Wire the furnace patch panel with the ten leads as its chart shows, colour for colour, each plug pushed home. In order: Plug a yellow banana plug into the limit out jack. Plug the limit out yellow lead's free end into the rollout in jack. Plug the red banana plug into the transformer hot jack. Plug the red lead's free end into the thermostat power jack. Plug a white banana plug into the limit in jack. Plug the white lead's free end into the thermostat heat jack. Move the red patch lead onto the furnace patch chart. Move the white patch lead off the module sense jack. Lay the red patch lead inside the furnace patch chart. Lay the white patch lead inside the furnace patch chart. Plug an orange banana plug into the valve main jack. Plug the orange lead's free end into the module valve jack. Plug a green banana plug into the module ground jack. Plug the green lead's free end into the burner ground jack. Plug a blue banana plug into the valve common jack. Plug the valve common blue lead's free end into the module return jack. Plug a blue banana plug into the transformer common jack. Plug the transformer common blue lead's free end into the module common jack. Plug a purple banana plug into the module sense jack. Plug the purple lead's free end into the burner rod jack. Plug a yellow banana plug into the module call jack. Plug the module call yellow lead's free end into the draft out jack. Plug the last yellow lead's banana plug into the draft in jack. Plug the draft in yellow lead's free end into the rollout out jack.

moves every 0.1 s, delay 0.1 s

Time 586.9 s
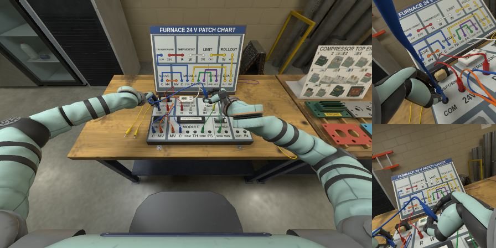C554 R520582345424547545551500586003t517526590i516547592m506537553e605587278 L461621373536593507499508400000t512470604i519452606m504462602e395567294 E500549

L500508499
L500509499
L500511498t502488496
hold
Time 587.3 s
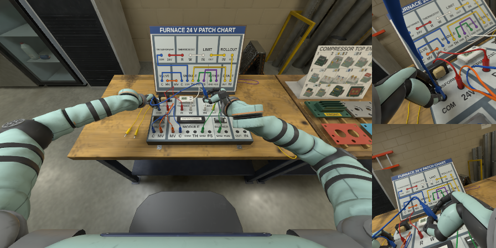C553 R520582346424547545551500586003t517526590i516547592m506537553e605587279 L461624373536593507499508400000t513470604i519452606m504462602e395569294 E500549

L500503499
hold
hold
L500499499
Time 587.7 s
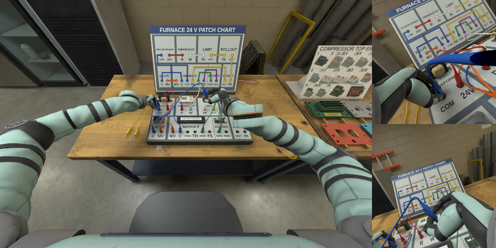C553 R520582345424547545551500586003t517526590i516547592m506537553e605587279 L461626373536593507499508400000t512470604i519452606m504462602e395570294 E500549

L500498499t502491498i499511496
L500498499t501497499i500504499
Lt500501500i500499500m500499500
L500498498i499498500m500498500
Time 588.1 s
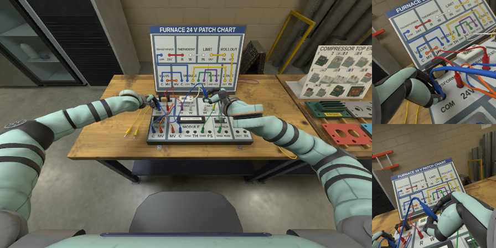C554 R520582345424547545551500586003t517526590i516547592m506537553e605586278 L462625373535593507499508400001t512470604i521452606m504462602e395570293 E500549

Lt500502500i499498500m500497501
Rt500507497 Lt500502500i499498500m500497501
Lt500506500i500494499m500492501
Lt501511500i499488498m500483502
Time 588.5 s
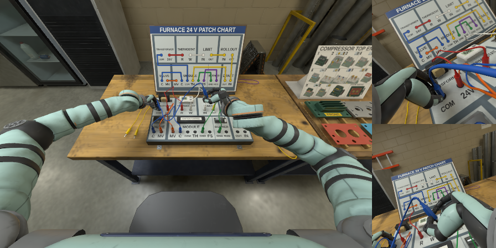C554 R520582345424547545551500586003t517526590i516547592m506537553e605586278 L461625373535593507499508400005t511472604i520449606m504459602e395570293 E500549

Lt501513500i500488499m501480502
Lt501508500m501484502
hold
Lt500501500i501499500
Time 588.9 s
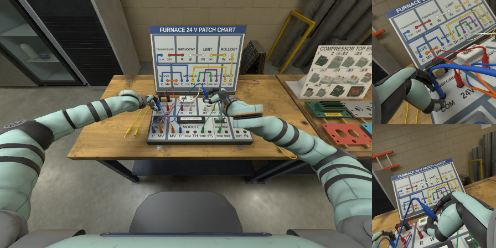C554 R520582345424547545551500586003t516526590i516547592m506537553e605586278 L461625373535593507499508400032t512484604i519437605m505440604e395570293 E500549

hold
hold
hold
hold
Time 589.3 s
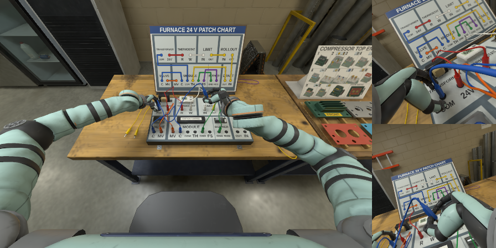C554 R520582345424547545551500586003t516526590i516547592m506537553e605586278 L461625373535593507499508400035t512485604i520436605m505437605e395570293 E500549

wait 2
L501496499499500503500t500495500i500505500m500504500
L502493499499500507500
L504491500498500511500m500504500
L505488500497500515500t501500500i499500500m500499500
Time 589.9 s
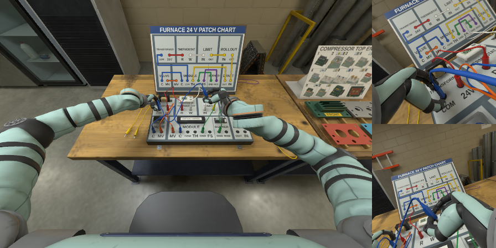C554 R520582345424547545551500586003t516526590i516547592m506537553e605586278 L462624373531595506499507400029t512482604i520439605m505440605e396568294 E500549

L505487500496499516500t501491498i499504499m500504499
L505487499496499515500t500499500i500502500m500502500
L503489499497500512500t500493499i500503500m500503500
L503492499498500509500t502482494i499510498m499509497
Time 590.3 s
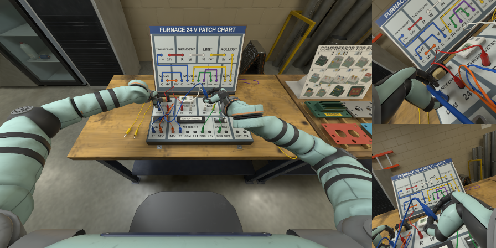C554 R520582345424547545551500586003t516526590i516547592m506537553e605586278 L463620373508600502498502400021t513476603i519443605m505443604e402563300 E500549

Lt500499500i500501500m500501500
L500498499500500502500t499506502i501498501m500498501
Rt499507497 Lt499513503e502496502
L500498499500500500500t499503502i500501501m500501501
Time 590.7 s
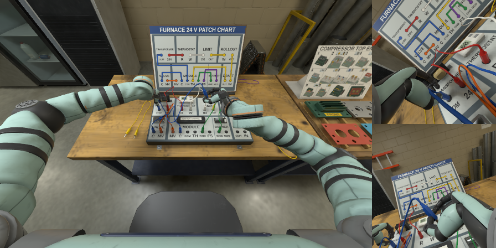C554 R520582345424547545551500586003t516526590i516547592m506537553e605586278 L463618373500600500498500400013t513472603i520446605m505445604e405561302 E500549

L500498499t500496501i500505500m500504501
Li500506500m500505500
Lt500494500i500506500m500505500
Lt500495500i500505500m500506500
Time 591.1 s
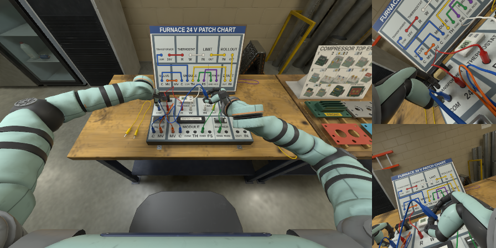C554 R520582345424547545551500586003t514527590i516547592m506537553e605586278 L463618373500600500498500400014t513474605i520448606m505447606e405560303 E500549

Lt500495498i499503499m500502499
Lt502483494i498508497m500508497
Lt500496499i500503499m500502499
Lt501488496i499506498m500506498
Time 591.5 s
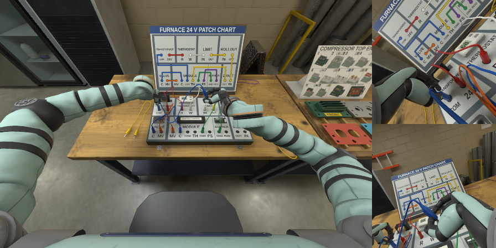C554 R520582345424547545551500586003t514527590i516547592m506537553e605586278 L463618373500600500498500400001t513467603i519454605m505452604e405560303 E500549

Lt502480491i498510496m499509496
Lt502486494i499507498m499506497
L500502500t501489495i499505498m500504498
L500505500t501492497i500503499
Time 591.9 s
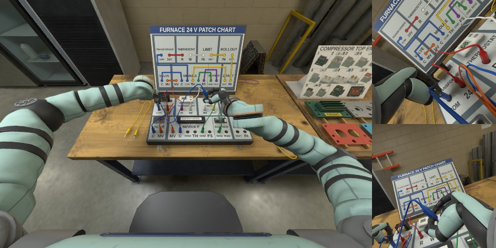C554 R520582345424547545551500586003t514527590i516547592m506537553e605586278 L463618373500600500498500400000t513463603i519458604m504459602e405560303 E500549

L500508500t501495498i500500501m501498501
L500510500t501496499i500499501m500498502
L499512500t501498500m500497503
L499515499t500499500i500497501m500496503
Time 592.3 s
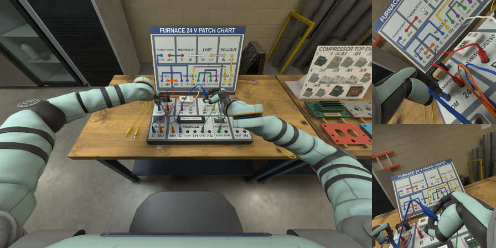C553 R520582346424547545551500586003t514527590i516547592m506537553e605587280 L463619374500600501498501400000t513463603i519459604m505459601e406561304 E500549

Lt501500500
Li501496502m501495503
Lt501500500i501495502
Rt502507497 Lm501494503
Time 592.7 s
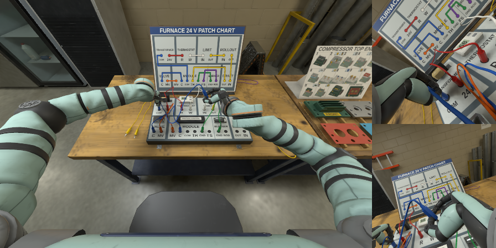C553 R520582346424547545551500586003t514527590i516547592m506537553e605587280 L463620374500600501498501400000t512466604i518461603m504460602e406562304 E500549

Lt501500500
hold
L499508500
hold
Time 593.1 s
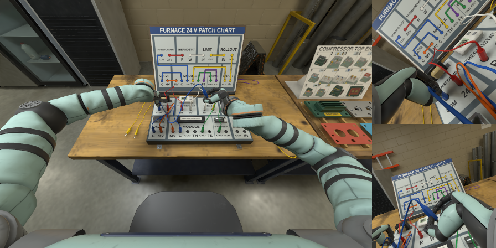C553 R520582346424547545551500586003t515526590i516547592m506537553e605587280 L463621373500600501498501400000t512467604i519461603m505460601e406562304 E500549

L499507500t501499500
L499503500
L499499500t501500500i501494502m501494503
Lt501504501i502489503m501489504
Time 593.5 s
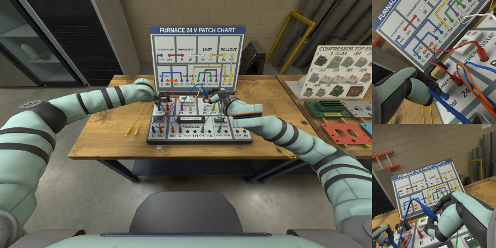C553 R520582346424547545551500586003t515526590i516547592m506537553e605587279 L463620373500600500498500400000t512468604i519460603m505459602e406562304 E500549

Lt501512501i501483503m501482504
Lt501516500i502480502m501479503
Lt500514500i502480502m501479503
Li502476502m501480502
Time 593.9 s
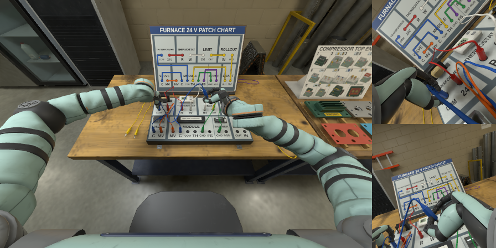C553 R520581346424547545551500586003t515526590i516547592m506537553e605586279 L463620372500600500498500400016t513479605i520453603m505448603e405562304 E500549

Li499485501m500489501
L500498499i499496500m500498500
Li499502500m500503500
hold
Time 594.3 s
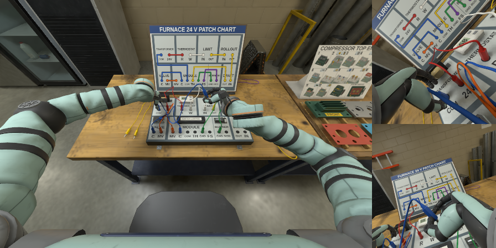C554 R520582345424547545551500586003t515526590i516547592m506537553e605586278 L463621372500600500498500400039t512485605i520434605m505433605e406561302 E500549

hold
Li500501500
hold
hold
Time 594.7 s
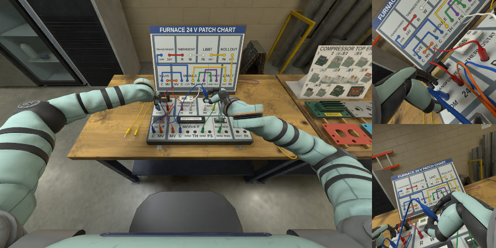C554 R520582345424547545551500586003t515526590i516547592m506537553e605586278 L463620372500600500498500400037t512485605i520436605m506436605e406562303 E500549

hold
hold
hold
hold
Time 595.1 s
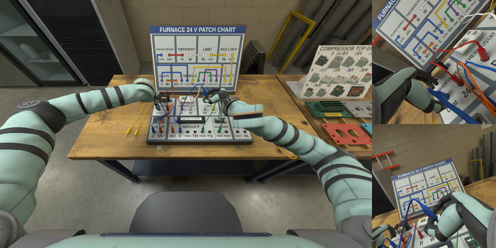C554 R520582345424547545551500586003t515526590i516547592m506537553e605586278 L463620372500600500498500400036t512485605i520436605m506436605e406561303 E500549

hold
hold
hold
hold
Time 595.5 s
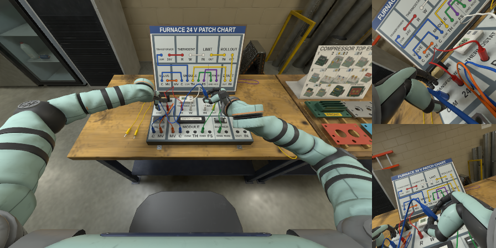C554 R520582345424547545551500586003t515526590i516547592m506537553e605586278 L463620372500600500498500400036t512485605i520436605m506436605e406561302 E500549

hold
L500494499
L500489499
L501481498
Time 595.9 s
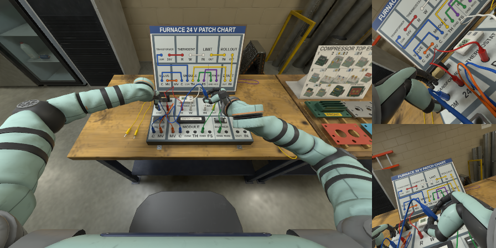C554 R520582345424547545551500586003t515526590i516547592m506537553e605586278 L463619372500600500498500400036t512485605i520436605m506436605e405561303 E500549

L502472498500500499500t500503499i500497500m500497500
L504465496500501498500
L507459495501502497500t500502500
L512457493501504496500
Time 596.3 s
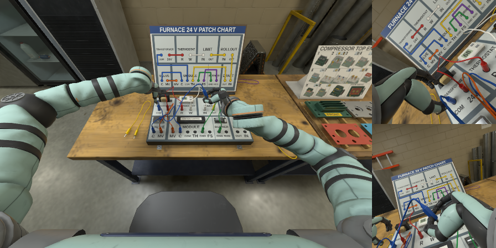C554 R520582345424547545551500586003t515526590i516547592m506537553e605586278 L465606371502600501497501400041t512488604i520434605m506434605e404556303 E500549

L516456491501505495500
L518454490501505494500
L519453489501505493500
L520455488501506493500e500479500
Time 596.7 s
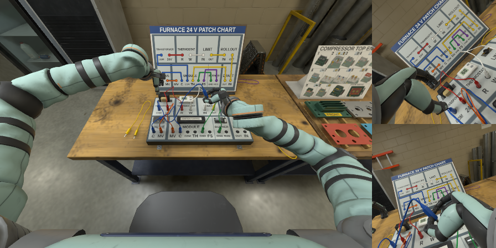C554 R520582345424547545551500586003t515526590i516547592m506537553e605586278 L472587368510599502490503401042t512488605i520433605m506433605e402547303 E500549

L521457488501506493500
L524461487501506492500
L527468485502506492500
L533478483502507492500
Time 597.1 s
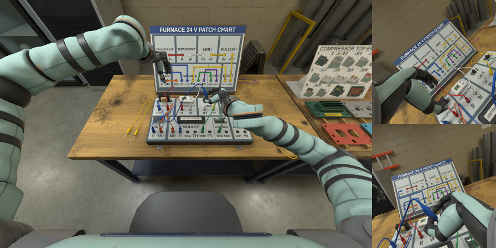C554 R520582345424547545551500586003t515526590i516547592m506537553e605586278 L483569362522598503482507402042t512488605i520433605m506433605e403539303 E500549

L538488480502507491500
L541495479502507491500
L542499478502507491500
L539501479502507491500
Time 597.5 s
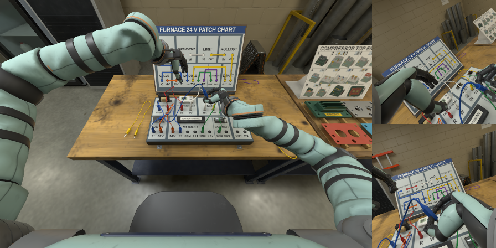C554 R520582345424547545551500586003t515526590i516547592m506537553e605586278 L500564354534594503472513405042t512488605i520433605m506433605e408539306 E500549

L533501482501506492500
L523500487501504494500
L514499492501503496500
L506499495
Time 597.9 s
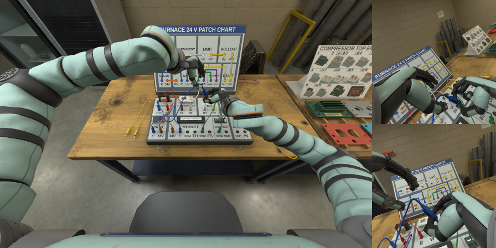C554 R520582345424547545551500586003t515526590i516547592m506537553e605586278 L513565347544590501467517407042t512488605i520433605m506433605e414544308 E500549

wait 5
L499499499
hold
L499499499
hold
hold
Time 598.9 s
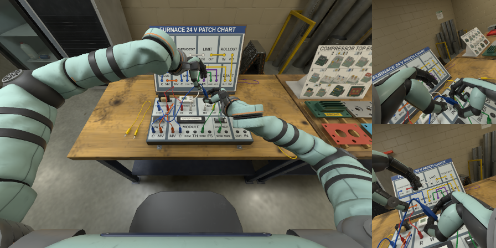C554 R520582345424547545551500586003t515526590i516547592m506537553e605586278 L514565346545589501466518408042t512488605i520433605m506433605e415545309 E500549

L501503499498502499500t500497500i500502500m500503500
L502507500497504497500t501496500i500501500m500501500
L504512500496504497500t501491499i500504500m500504499
L505515499495505497500t500496500i500504500m500504500
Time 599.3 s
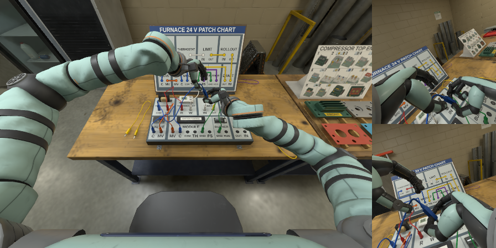C554 R520582345424547545551500586003t515526590i516547592m506537553e605586278 L515568347547588496463516408038t513485605i520434605m506435605e415547309 E500549

L505514498496504497500i500505500m500504500
L506512496498502498500t500499500i500501500m500500501
L504509496t500491498i500503499m500503499
L502505497t500499500i500500501m500501500
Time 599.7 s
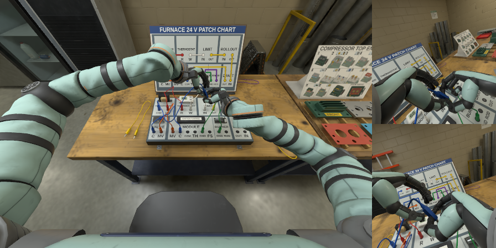C554 R520582345424547545551500586003t515526590i516547592m506537553e605586278 L518575346549586489459512410030t513481604i520439605m506438605e416552309 E500549

L501502498t500494499i500503500m500504499
Lt500505501i500500501m500500501
hold
Lt500501501i500502500m500501501
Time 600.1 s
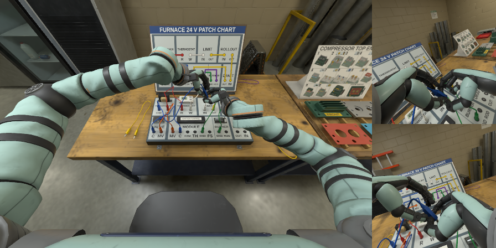C554 R520582345424547545551500586003t515526590i516547592m506537553e605586278 L518576345549586489459512410025t513478604i520440605m506440605e416553309 E500549

Lt500497500i500506500m500505500
Lt500496500
Lt500495500i500506500m500506500
Li500506500m500505500
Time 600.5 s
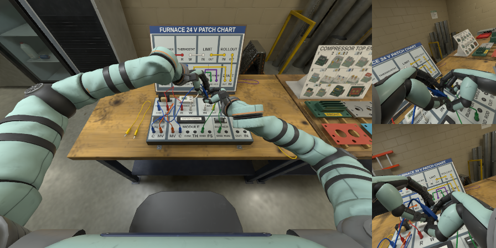C554 R520582345424547545551500586003t515527590i516547592m506537553e605586278 L518576345549586489459512410020t513477604i520445606m506444605e416553309 E500549

Lt500496500i500506500m500505500
Lt500495500i500506500m500506500
Lt500495500i500506500m500505500
Lt500494500i500506500m500506500
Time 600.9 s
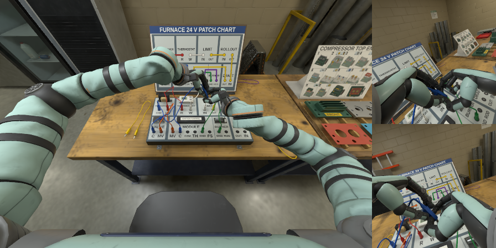C554 R520582345424547545551500586003t515527590i516547592m506537553e605586278 L518576345549586489459512410009t513473605i520452606m506451606e416553309 E500549

Lt500498499m500501499
Lt500491497i499503498m499503498
Lt501485495i498505497m499506497
Lt501481493i498506496m499508496
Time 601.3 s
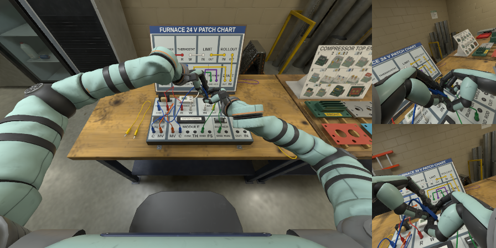C554 R520582345424547545551500586003t515527590i516547592m506537553e605586278 L518576345549586489459512410006t513472605i520455606m505452605e416553309 E500549

Li498507497
Lm500508496
hold
Li498508497
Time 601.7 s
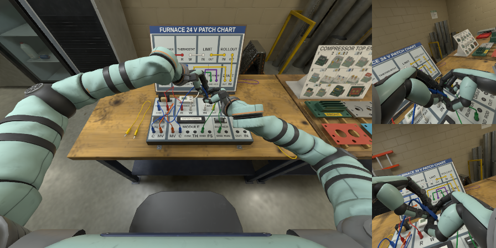C554 R520582345424547545551500586003t515527590i516547592m506537553e605586278 L518576345549586489459512410004t513471604i520455605m505453605e416553309 E500549

Rt501506497i500496498
Rt500502499i500498499
Rt500499500i500501500
Rt500498500
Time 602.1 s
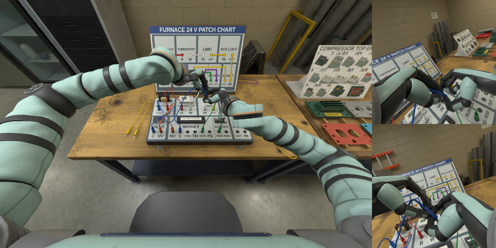C554 R520582345424547545551500586004t515526590i515548592m506537553e605586278 L518576345549586489459512410004t513471604i519455605m506453605e416553309 E500549

Rt500498500i500501500
Rt500497500i500502500
Rt500494500i500507499m500500501
Rt499492500i498513499m500499505
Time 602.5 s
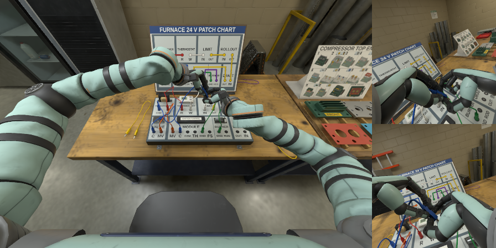C554 R520582345424547545551500586008t515523590i516550592m506537553e605586278 L518576345549586489459512410004t513471604i519455605m506453605e416553309 E500549

Rt499495500i498510499m500498506
Rt500499500i499505500m500499506
R500498499t500501500m500500505
R503496497
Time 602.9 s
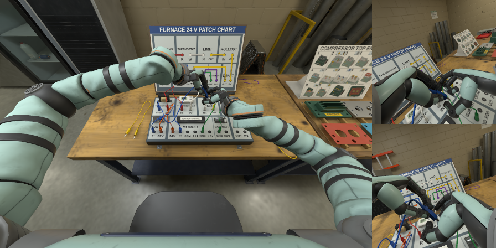C554 R520582345424547545551500586018t514518590i514560591m506536559e605586278 L518576345549586489459512410004t513471604i519455605m506453605e416553309 E500549

R508493494
R516488493500500499500
R521483494499499497500t499497500i499503500
R522481499498497495500t498492500i499508500 L499500498500499501500
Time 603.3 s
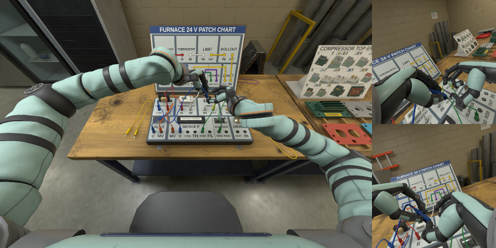C554 R525578343425548545551500586017t514518590i514560591m506536562e609584276 L518576345549586489459512410004t513471604i519455605m506453605e416553309 E500549

R522480507496496492500t499488504i499512504 L497503497501498503500
R519479516495496489500i499510504 L495507496502495506500
R515479523494495487500 L493511495502492509500
R513480526494494486500 L492515495502490511500
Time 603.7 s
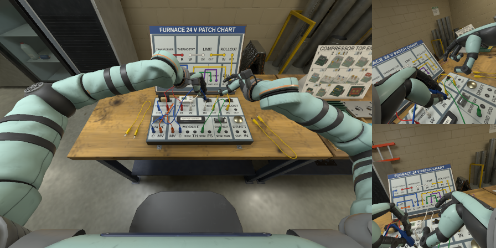C554 R534570348430561537546499589034t513507594i513572595m506536562e616569277 L517579345544590494464511407004t513471604i519455605m506453605e416553309 E500549

R513479527494494485500 L491516494503489512500
R513479527494494485500 L491516494503488513500
R513480527495494485500 L491516494503488513500
R512481527495494485500 L491517493503488513500
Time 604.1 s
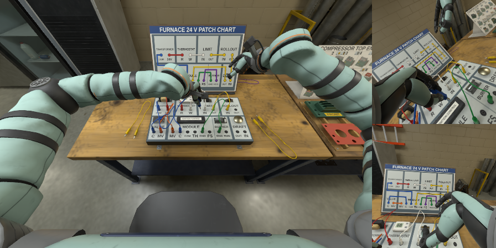C554 R541563360442578523536499593036t513506594i513573595m506536562e615555284 L513587343527596504478510403004t513471604i519455605m506453605e420550310 E500549

R512480526496494485500 L490517493503488513500
R511480526496494484500 L489517490503489512500t500484494i499507497m499509496
R511481527496494484500 L487516487503491511500
R511481527497494484500 L484517482502494508500
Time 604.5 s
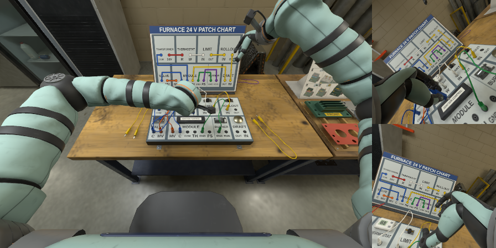C554 R548555372460591511526500596036t513506594i513573595m506536562e607545292 L507595340508599512493513401004t513471604i520455605m506453605e427549312 E500549

R511482527498494484500 L484518479501496505500
R511482527499495484500 L486520481
R511482526499495484500 L490523485499499501500
R509484523499495485500 L494523491
